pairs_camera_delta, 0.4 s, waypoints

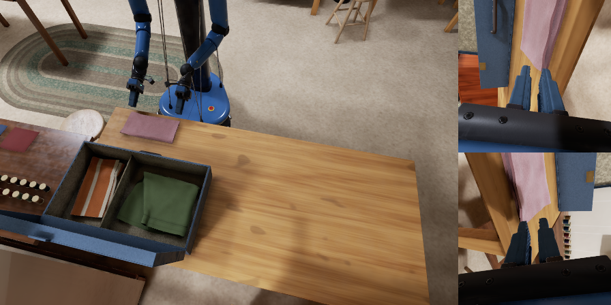R -508 -255 1432, -16 98 -9, -8 -10 -99, 16. L -261 -212 1409, -18 98 -10, 9 12 99, 16. Base. Camera 1170, -1 -48 -88

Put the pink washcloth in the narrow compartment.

R: position x=+6 y=-11 z=-34 rotation rx=+8.9 ry=-4.1 rz=-7.7 grip=+13 | L: position x=+19 y=-11 z=-26 rotation rx=-0.1 ry=-0.2 rz=+0.0 grip=+3 | base forward=+0 left=+0 turn_left=+0.0
